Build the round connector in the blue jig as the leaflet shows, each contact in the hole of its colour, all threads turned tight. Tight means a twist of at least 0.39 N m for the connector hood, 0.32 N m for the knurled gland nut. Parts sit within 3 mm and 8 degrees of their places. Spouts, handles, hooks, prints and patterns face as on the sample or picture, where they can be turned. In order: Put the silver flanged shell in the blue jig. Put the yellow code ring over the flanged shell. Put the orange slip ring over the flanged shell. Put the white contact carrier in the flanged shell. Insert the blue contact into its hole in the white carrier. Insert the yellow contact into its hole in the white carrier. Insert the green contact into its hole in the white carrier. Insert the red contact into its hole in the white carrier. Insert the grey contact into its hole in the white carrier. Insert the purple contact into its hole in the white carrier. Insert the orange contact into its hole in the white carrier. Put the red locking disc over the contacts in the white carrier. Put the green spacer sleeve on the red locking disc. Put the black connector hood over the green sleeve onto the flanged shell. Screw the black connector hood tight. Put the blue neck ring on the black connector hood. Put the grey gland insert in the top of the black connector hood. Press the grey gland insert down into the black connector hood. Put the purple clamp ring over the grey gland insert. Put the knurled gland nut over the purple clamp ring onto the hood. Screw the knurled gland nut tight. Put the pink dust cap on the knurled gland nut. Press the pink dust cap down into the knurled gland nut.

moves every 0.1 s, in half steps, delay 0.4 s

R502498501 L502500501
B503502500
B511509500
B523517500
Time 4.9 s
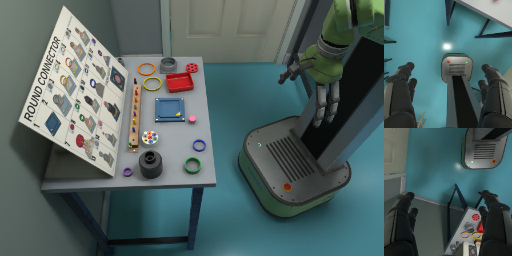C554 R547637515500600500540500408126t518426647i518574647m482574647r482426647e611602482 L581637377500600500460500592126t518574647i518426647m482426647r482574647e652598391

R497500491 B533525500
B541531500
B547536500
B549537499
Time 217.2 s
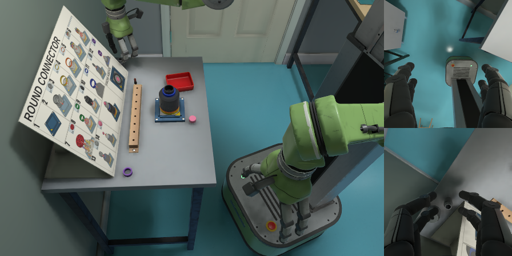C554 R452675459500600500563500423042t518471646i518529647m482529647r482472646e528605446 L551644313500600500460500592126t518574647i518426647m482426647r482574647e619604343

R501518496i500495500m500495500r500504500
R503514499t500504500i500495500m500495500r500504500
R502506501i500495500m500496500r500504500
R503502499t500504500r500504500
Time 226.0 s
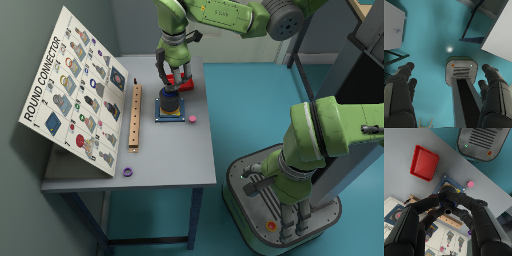C554 R498657408500600500563500423001t518489644i518506643m482514646r482486646e569617431 L551644313500600500460500592126t518574647i518426647m482426647r482574647e619604343

R491476514t500487500i500516500
R481480525i500507500
R477488531t500499500m500503500
R481494525t500501500i500500499e487484502 Le500502500
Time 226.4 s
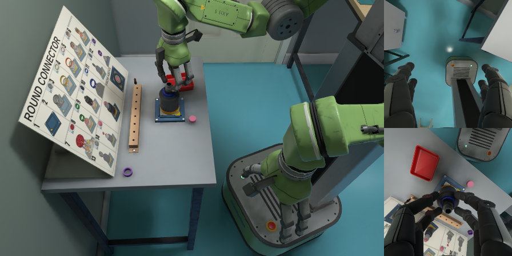C554 R498656409500600500563500423038t518472647i518525647m482524647r482476647e569616431 L551644313500600500460500592126t518574647i518426647m482426647r482574647e619604343

R489498515
hold
R501500503
Ri500500501
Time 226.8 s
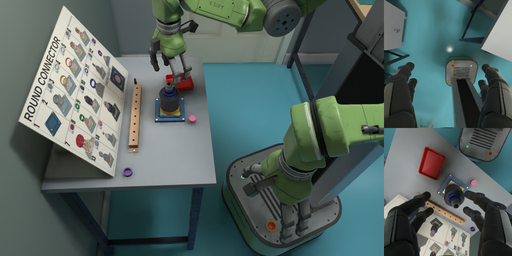C554 R495652413500600500563500423066t518459647i518540647m482540646r482461646e566613431 L551644313500600500460500592126t518574647i518426647m482426647r482574647e619604343

hold
hold
R498508506
R497518510
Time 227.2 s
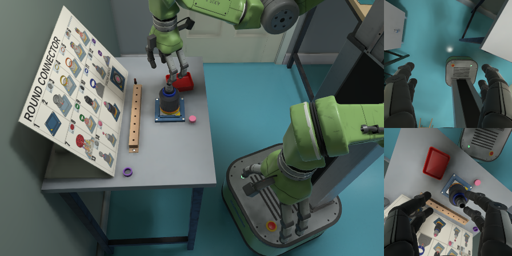C554 R493652415500600500563500423064t518460647i518540646m482540647r482460646e565612431 L551644313500600500460500592126t518574647i518426647m482426647r482574647e619604343

R498514508
R499508504
R501510503
R506518502
R505522504
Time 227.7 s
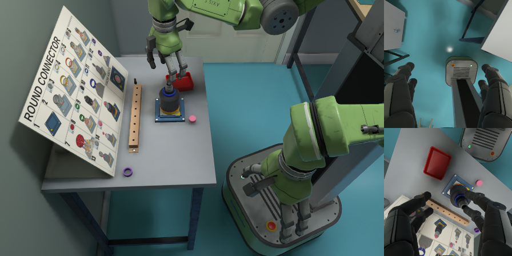C554 R492654416500600500563500423064t518460647i518540647m482540647r482460646e565613432 L551644313500600500460500592126t518574647i518426647m482426647r482574647e619604343

R507524504
R507528504
R507532504m500502502
R507528504
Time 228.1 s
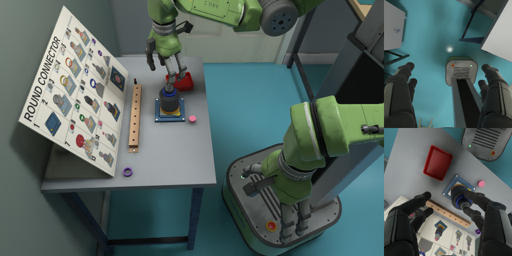C554 R492657416500600499563500423064t518460647i518540647m482539646r482460646e565614432 L551644313500600500460500592126t518574647i518426647m482426647r482574647e619604343

Rm500503504
hold
Rm500504505
R507522504
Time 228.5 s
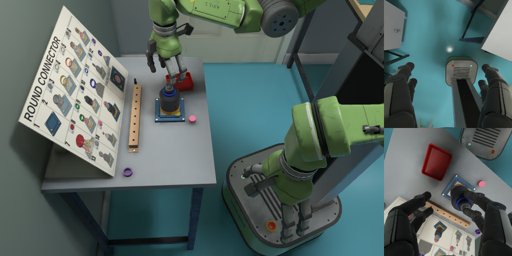C554 R492658416499600497563499423064t518460647i518540647m482538644r482460646e565615432 L552644313500600500460500592126t518574647i518426647m482426647r482574647e619604342

R504510501m500505505
R503498499
R503488499m500507504
R505482497
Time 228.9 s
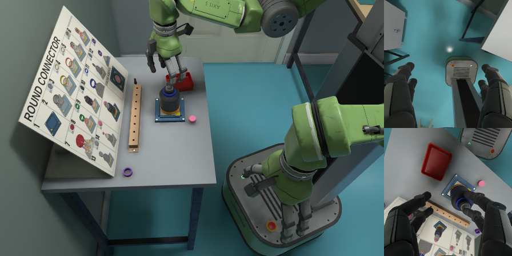C554 R492658416499600496563498423064t518460647i518540647m482538645r482460646e566615432 L552644313500600500460500592126t518574647i518426647m482426647r482574647e619604342

R508480496m500509501
R508482496
R506490496m500503498
R504496495m500497498
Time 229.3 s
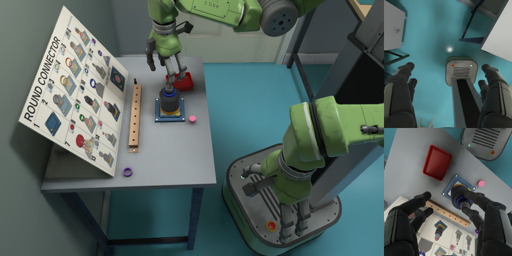C554 R492656416500600499563499422064t518460647i518540647m482538649r482460646e565614432 L551644313500600500460500592126t518574647i518426647m482426647r482574647e619604342

Rm500495498
R502500501
Rm500498499
hold
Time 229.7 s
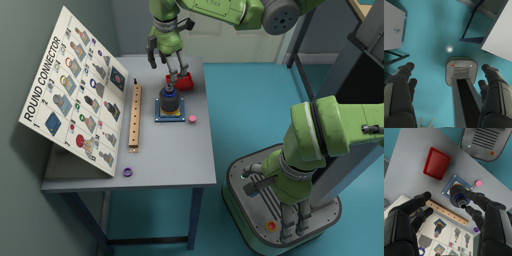C554 R493653415500600500563500423064t518460647i518540647m482545649r482460646e565613432 L552644313500600500460500592126t518574647i518426647m482426647r482574647e619604343

R504498499
hold
hold
hold
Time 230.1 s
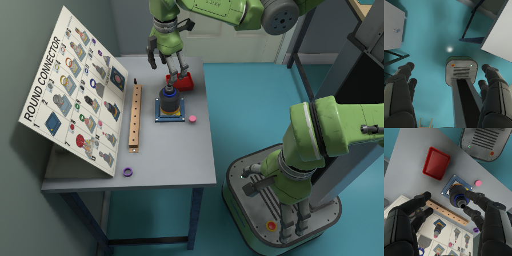C554 R493653415500600500563500423064t518460647i518540647m482540647r482460646e565613431 L551644313500600500460500592126t518574647i518426647m482426647r482574647e619604343

R497508503
R496514507
R498512506
R499506502
R502506501
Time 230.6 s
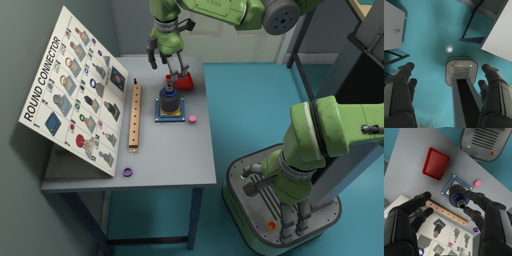C554 R493653415500600500563500423064t518460647i518540647m482540647r482460646e566613431 L551644313500600500460500592126t518574647i518426647m482426647r482574647e619604343

R504508501
R503508503
R503508503
R503508505
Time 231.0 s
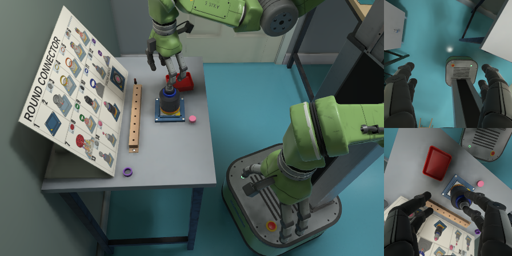C554 R492656416500600500563500423064t518460647i518540647m482540647r482460646e565614432 L551644313500600500460500592126t518574647i518426647m482426647r482574647e619604343

R503510505m500502501
R503514503503500499500m500502501
R505516504m500502501
R505518504
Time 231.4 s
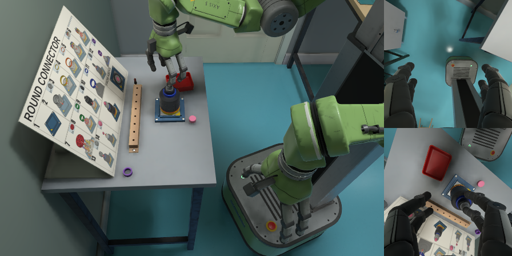C554 R492657416499600499563500422064t518460647i518540647m482539646r482460646e565614432 L552644313500600500460500592126t518574647i518426647m482426647r482574647e619604343

R507522504m500503502
R507524504
R507528504
R509530505m500504503
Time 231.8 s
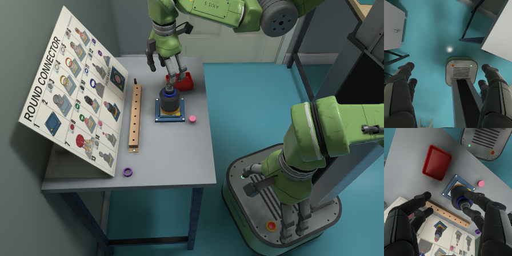C554 R492657416500600498563499422064t518460647i518540647m482539646r482460646e565615432 L552644313500600500460500592126t518574647i518426647m482426647r482574647e619604342

R509530505
hold
Rm500505504
Rm500506504
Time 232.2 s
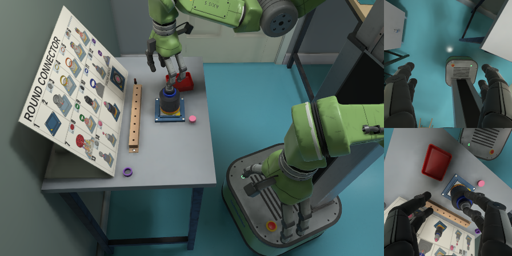C554 R492657416500600497563498422064t518460647i518540647m482539645r482460646e565615432 L552644313500600500460500592126t518574647i518426647m482426647r482574647e619604342

hold
R507522504t500503500i500497500m500502503r500503500
R507504498t500508500i500492500m500501502r500508500
R506482494t500512500i500488499m500500501r500512500
R504470493t500512500i500488500r500512500
R503464490t500502499i500496499m500494499r500504499
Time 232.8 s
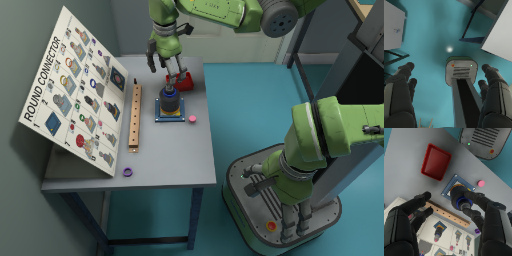C554 R492658416499600496563498422064t518460647i518540647m482538645r482460646e565615432 L552644313500600500460500592126t518574647i518426647m482426647r482574647e619604342

R505462472t500506498i500490498m500483498r500510498
R503462444t500507498i500489497m500481497r500510497
R503472421t500503501i500497501m500500501r500502501
R501482408m500502502
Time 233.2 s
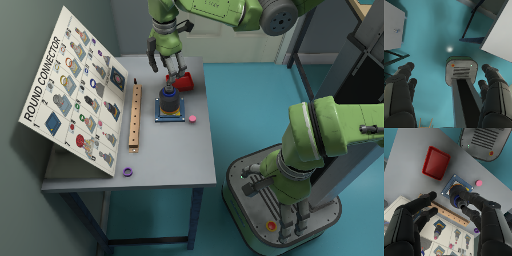C554 R493654415500600499563499422040t518472647i518529647m482537646r482472647e565613432 L551644313500600500460500592126t518574647i518426647m482426647r482574647e619604342

R502490402t500507499i500489498m500489498r500511498
R503490400t500500501i500502501m500499501r500498501
R504490403t500499500i500503500
R504490403r500493502
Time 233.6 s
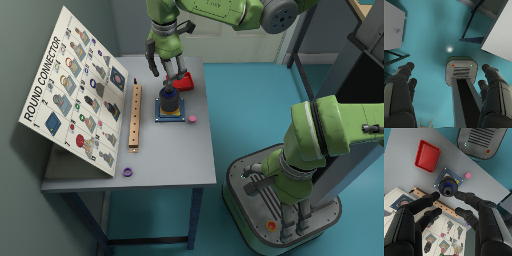C554 R493647402500600500563500422029t518477646i518521646m482524645r482478645e562609428 L552644313500600500460500592126t518574647i518426647m482426647r482574647e619604343

R504490403
R502490404r500499500
R502492416
R503492434
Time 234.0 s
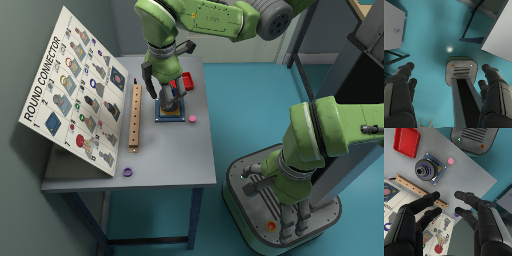C554 R493645380500600501563501422029t518477646i518522646m482523646r482477647e556608419 L551644313500600500460500592126t518574647i518426647m482426647r482574647e619604343

R502494454
R501494471
R502496488
hold
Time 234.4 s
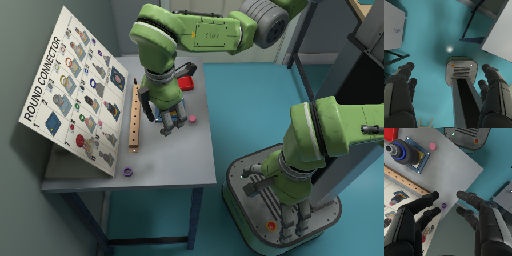C554 R494644361500600501563501422033t518476646i518524646m482525647r482476647e551605408 L551644312500600500460500592126t518574647i518426647m482426647r482574647e619604343

hold
hold
hold
hold
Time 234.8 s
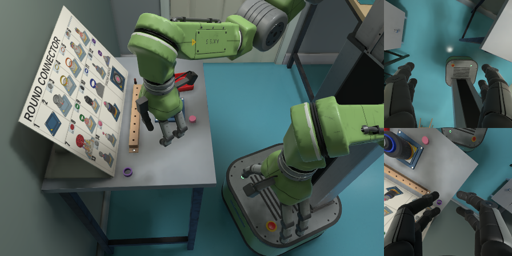C554 R494643355500600500563500422033t518476646i518524646m482525647r482476647e549604403 L551644313500600500460500592126t518574647i518426647m482426647r482574647e619604343

R501500503
hold
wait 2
B503497500
B512488500
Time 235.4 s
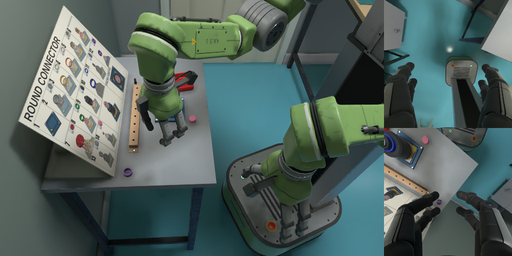C554 R494643355500600500563500422033t518476646i518524646m482525647r482476647e549604403 L551644313500600500460500592126t518574647i518426647m482426647r482574647e619604343

B522479500
B526475500
R487506508 B521479500
B510489500
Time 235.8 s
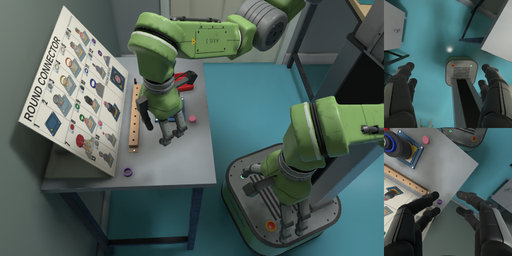C554 R493643355500600500563500422033t518476646i518524646m482525647r482476647e548604404 L551644313500600500460500592126t518574647i518426647m482426647r482574647e619604343

hold
hold
hold
hold
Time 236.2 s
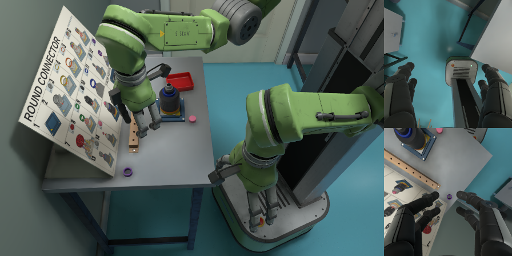C554 R478644361501600500563499422033t518476646i518524646m482525647r482476647e536604408 L536645319501600500460501592126t518574647i518426647m482426647r482574647e606604347

hold
hold
hold
hold
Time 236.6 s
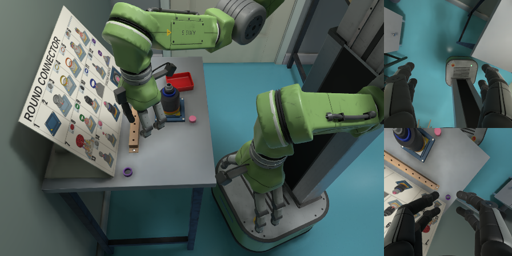C554 R483642360499600500563501423033t518476646i518524646m482525647r482476647e536604409 L541644317499600500460499592126t518574647i518426647m482426647r482574647e607604348

hold
R506496500 L506498500
R502508501e496508499 L502508501e496510499
R497524501e496522499 L497524501e496524499
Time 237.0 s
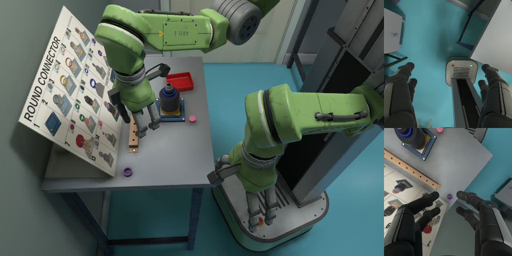C554 R479644361501600500563500422033t518476646i518524646m482525647r482476647e535604409 L537645318501600500460500592126t518574647i518426647m482426647r482574647e605604348

R497530501e498530499 L497530501e498530499
R499522502e498524499 L499522502e498524499
hold
hold
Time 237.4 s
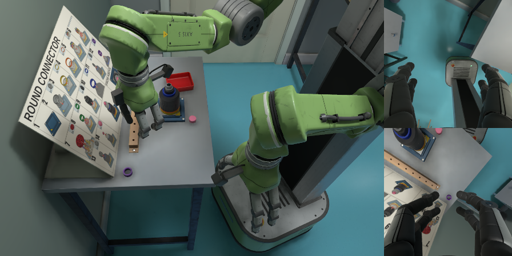C554 R481645360500600500563500423033t518476646i518524646m482525647r482476647e536605409 L539646318500600500460500592126t518574647i518426647m482426647r482574647e606605348

hold
hold
hold
R496514499
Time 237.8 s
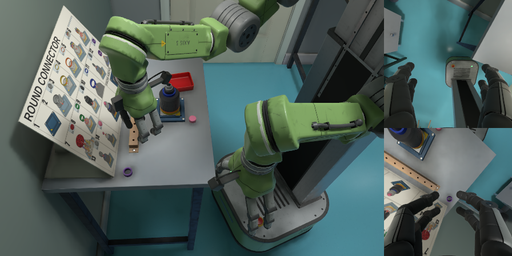C554 R480649360500600500563500422033t518476646i518524646m482525647r482476647e536609409 L538650318500600500460500592126t518574647i518426647m482426647r482574647e606609348

R492530493500502500500
R487550487
R481568481500502500500
R478582478
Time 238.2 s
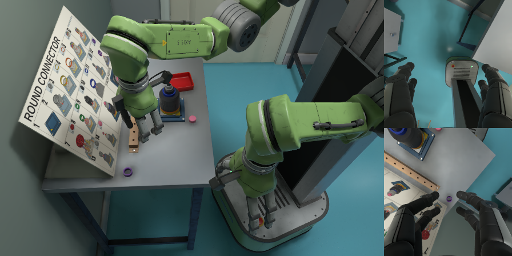C554 R480649360500600500563500423033t518476646i518524646m482525647r482476647e536609409 L538650318500600500460500592126t518574647i518426647m482426647r482574647e606609348

R476586476497504501500
R480578479
R486564485
R492546491499502502500
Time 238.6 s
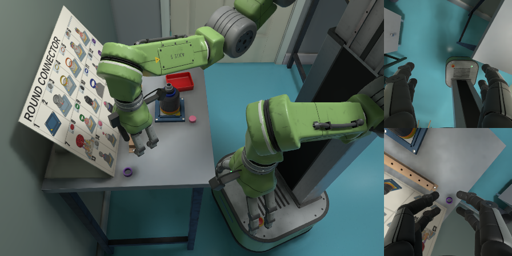C554 R476662357501600501562500422033t518476646i518524646m482525647r482476647e534612407 L538650318500600500460500592126t518574647i518426647m482426647r482574647e606609348

R497530497
R500516500
hold
R501500503
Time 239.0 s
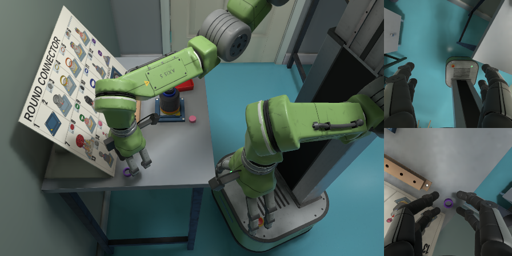C554 R472677353501600501561500421033t518476646i518524646m482525647r482476647e530612404 L538650318500600500460500592126t518574647i518426647m482426647r482574647e606609348

R501500503
hold
hold
hold
R502506501
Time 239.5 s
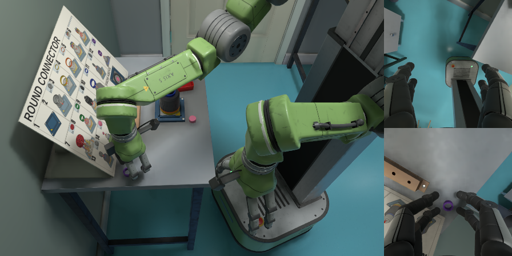C554 R472681352500600500560500420033t518476646i518524646m482525647r482476647e529612403 L538650318500600500460500592126t518574647i518426647m482426647r482574647e606609348

R500514500
R500516500
R501514503
R501508503
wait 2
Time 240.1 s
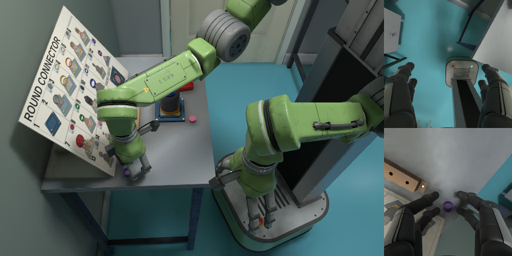C554 R472682352501600500560500420033t518476646i518524646m482525647r482476647e529612403 L538650318500600500460500592126t518574647i518426647m482426647r482574647e606609348

hold
hold
Rt500504500i500496500m500495500r500505500
R502500501
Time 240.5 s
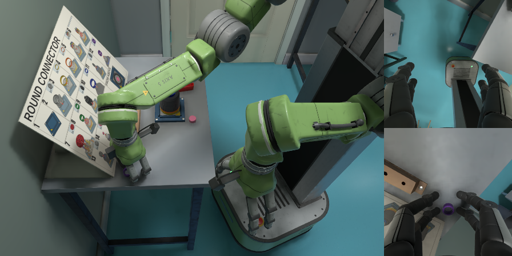C554 R472685352500600500560500420033t518476646i518524646m482525647r482476647e529612402 L538650318500600500460500592126t518574647i518426647m482426647r482574647e606609348

Rt500504500i500496500m500494500r500505500
Rt500504500i500496500m500495500r500505500
Rt500504500i500496500m500495500r500505500
Rt500504501i500496501m500499500r500501500
Rt500501500i500499500m500497499r500503499
Rt500503499i500495498m500491497r500509497
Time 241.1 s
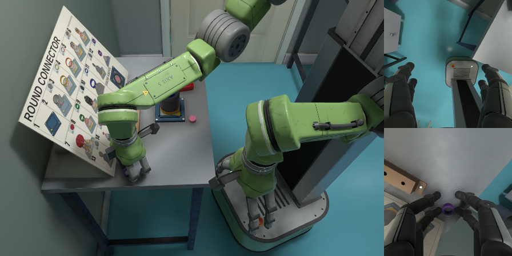C554 R472685352500600500560500420026t518480646i518521646m482520647r482480647e529612402 L538650318500600500460500592126t518574647i518426647m482426647r482574647e606609348

Rt500506496i500489495m500485494r500515494
Rt500509496i500486494m500482493r500518493
Rm500482493
Rt500503499i500495498
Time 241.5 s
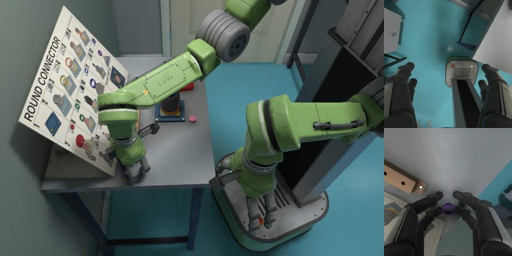C554 R472685352500600500560500420018t518484647i518517647m482519647r482481647e529612402 L538650318500600500460500592126t518574647i518426647m482426647r482574647e606609348

hold
Rt500495502i500507503m500492498r500508498
hold
Rt500499500i500501500m500486495r500514495
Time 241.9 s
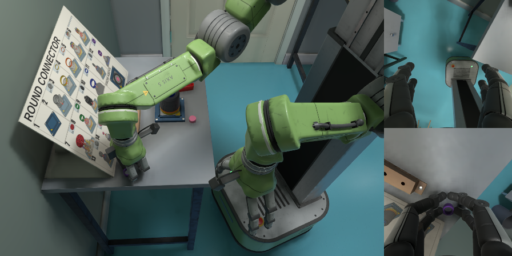C554 R472685352500600500560500420000t518491643i518505641m482518646r482482646e529612402 L538650318500600500460500592126t518574647i518426647m482426647r482574647e606609348

Rt500504498i500494497m500482493r500518493
Rt500505498
Rr500517493
R501490503i500498500
R503476503
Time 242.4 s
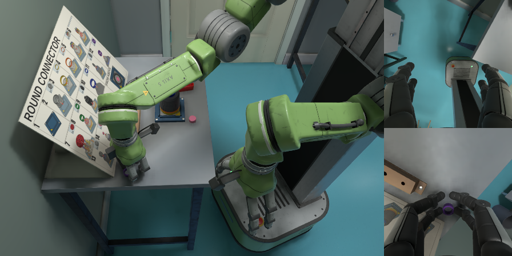C554 R472685352500600500560500420007t518487644i518510644m482518647r482482647e529612402 L538650318500600500460500592126t518574647i518426647m482426647r482574647e606609348

R510458516499502502500
R521444538
R530442562
R538446578
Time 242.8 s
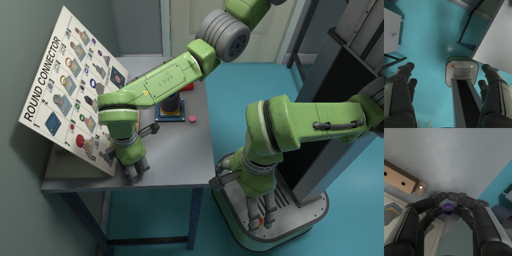C554 R472684352500600500560500420000t518491643i518505641m482518646r482482646e529612402 L538650318500600500460500592126t518574647i518426647m482426647r482574647e606609348

R542452585
R541454587
R541454587
R541454587
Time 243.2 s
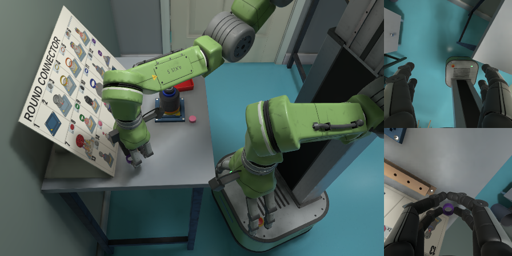C554 R475674359499600500560500420000t518491643i518505642m482518646r482482646e535617409 L538650318500600500460500592126t518574647i518426647m482426647r482574647e606609348

R543456588
R543456588
R542458585501502498500
R540460583
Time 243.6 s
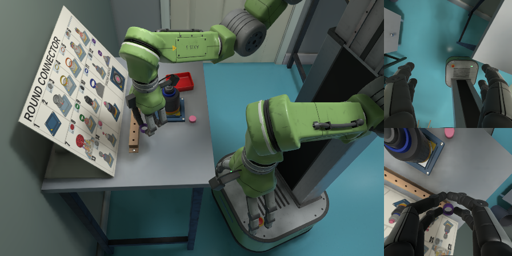C554 R484663377499600499560500420000t518491643i518505642m482518646r482482646e545622421 L538650318500600500460500592126t518574647i518426647m482426647r482574647e606609348

R535474572
R528494555
R518510535
R507520517
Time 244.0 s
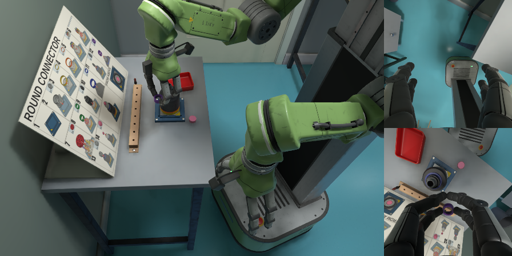C554 R493654396499600499559500419000t518491643i518505642m482518646r482482646e556619432 L538650318500600500460500592126t518574647i518426647m482426647r482574647e606609348

R502520507
R501512503
hold
hold
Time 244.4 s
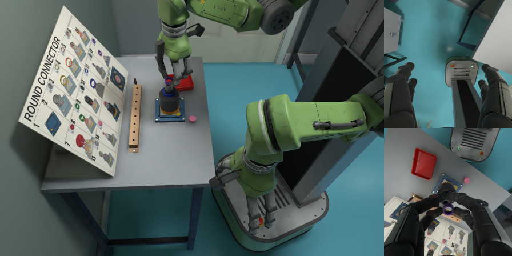C554 R499651408499600499559499419000t518491643i518505642m482518646r482482646e564617437 L538650318500600500460500592126t518574647i518426647m482426647r482574647e605609348

hold
hold
hold
R500504500
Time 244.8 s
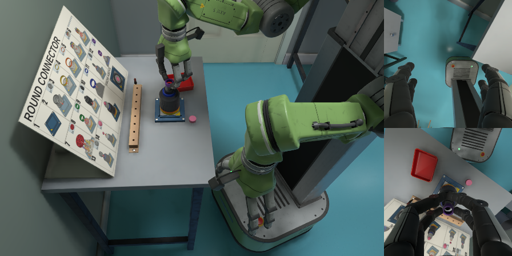C554 R499654408500600499559500419000t518491643i518505642m482518646r482482646e565619438 L538650318500600500460500592126t518574647i518426647m482426647r482574647e606609348

R499508502
R499512502
R502514501e500504500
R502514501e502500501
